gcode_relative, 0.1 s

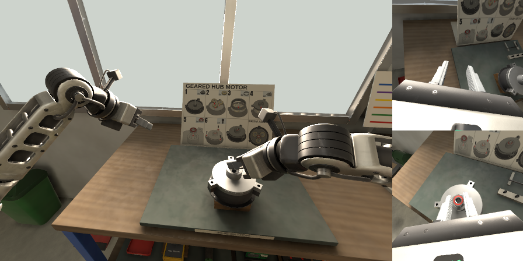R 454 -69 158, 57 45 -68, 62 -78 0, 27. L 536 218 215, 65 -28 -71, -39 -92 0, 44. Base. Camera 130 9 442, 86 8 -51, 10 -100 0

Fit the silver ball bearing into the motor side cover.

T1 G91 G1 X0.1 Y-0.2 Z-1.7 A0.0 B0.0 C0.0 S16.3
